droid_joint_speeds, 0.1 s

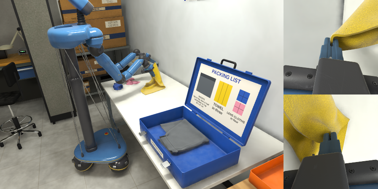R joints -22 26 92 -12 -91 -18, 642 -38 142, 49 -3 -87, 52 -79 32, 3. L joints -7 25 98 7 -68 -97, 726 107 234, 80 -21 -56, -54 15 -83, 4. Torso joints 667. Base. Camera -167 -1780 850, 32 84 -43, 92 -39 -7

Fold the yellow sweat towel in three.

[0.07, -0.18, 0.49, -0.05, -0.02, -0.62, 1.00, -0.12, -0.13, 0.35, -0.26, -0.15, 0.24, 0.95, 0.001, 0.000, 0.000, 0.00]
